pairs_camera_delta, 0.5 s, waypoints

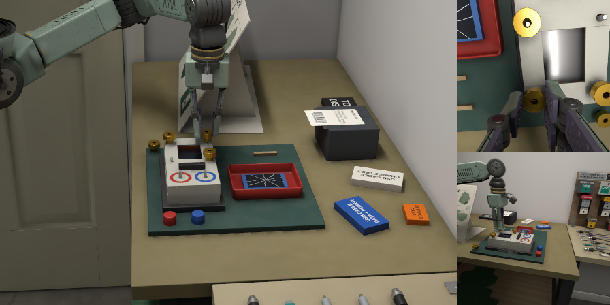R -44 -52 1522, -2 88 47, -100 -1 -3, 22. Camera 767, 2 -88 -47

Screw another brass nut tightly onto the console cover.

position x=-1 y=+1 z=+0 rotation rx=-1.9 ry=+61.6 rz=+33.1 grip=-22
